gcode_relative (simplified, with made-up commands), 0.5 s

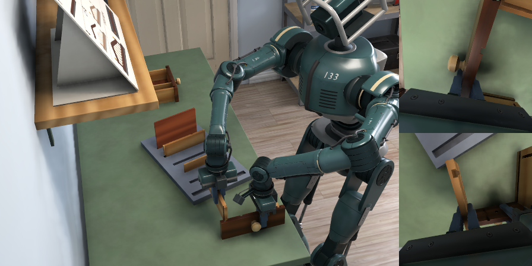R 557 46 101, 0 -1 -100, -96 30 0, 10. L 466 147 30, 1 0 -100, -29 -96 0, 16. Base. Camera 1258 1126 1281, -42 -70 -58, -83 55 -6

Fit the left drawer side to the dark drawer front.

T1 G91 G1 X0.1 Y-0.6 Z-8.8 A0.0 B0.0 C0.0 S0.2
T2 G91 G1 X0.0 Y0.0 Z0.0 A0.0 B0.0 C0.0 S0.0
